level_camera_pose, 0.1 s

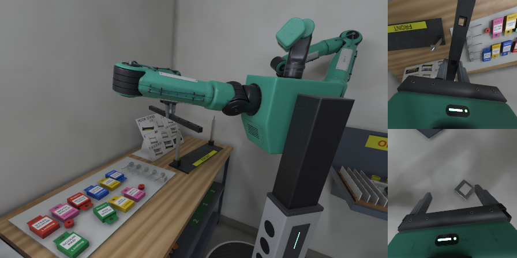R 612 56 1164, 69 57 44, -67 74 9, 110. L -111 258 984, -2 100 0, -77 -1 -64, 24. Base. Camera 608, 3 31 95, 100 -9 0
R653514541569557544433574509110 L472565496498600500423499436024 B500500500

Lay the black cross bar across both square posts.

L480565506498600500412499453000
